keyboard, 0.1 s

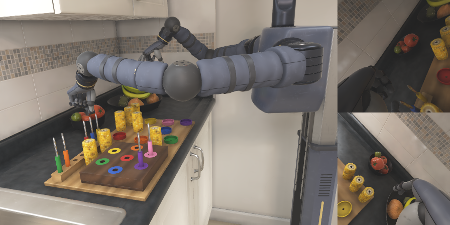R -89 191 1265, 0 100 0, -100 0 8, 96, tips 15 -12 123, 23 106 124, 6 106 125, -10 40 66, -21 39 60. L -299 275 897, -6 100 8, 60 10 -79, 7, tips 17 -31 107, 18 -63 108, 7 -44 74, -10 -40 66, -22 -39 60. Base. Camera 437, -2 31 95, 100 6 0

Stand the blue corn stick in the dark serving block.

L> f2 x1
